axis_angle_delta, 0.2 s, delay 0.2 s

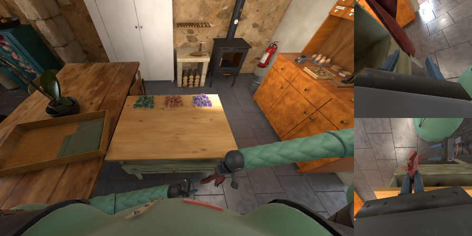R 333 -260 867, 0 0 -100, -23 97 0, 7. L 327 -148 590, 24 -88 -41, -72 13 -68, 69. Base. Head 0 50. Camera 135 -4 1609, 64 0 -77, 0 -100 0

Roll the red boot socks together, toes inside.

right position: 0.0 0.0 0.0; rotation: -0.07 -0.13 0.99 0.2; gripper: 0.5
left position: 0.7 -1.2 -0.6; rotation: -0.37 -0.37 0.85 0.8; gripper: 9.0
base: 0.0 0.0 0.0
